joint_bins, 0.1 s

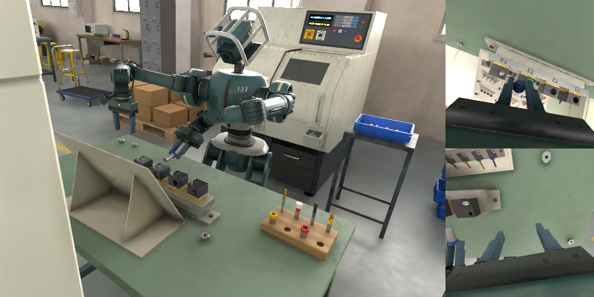R joints 115 61 -104 103 -77 96 41, 439 -313 181, 0 -1 -100, 0 -100 1, 66. L joints 98 -3 -110 118 -148 94 -53, 407 -96 109, 84 -18 -51, 13 98 -14, 25. Torso joints 366. Base. Camera 1327 496 631, -84 -35 -41, -41 91 6

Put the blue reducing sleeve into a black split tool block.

128 128 128 128 128 128 128 152 126 116 122 115 125 128 125 29 128 128 128 128
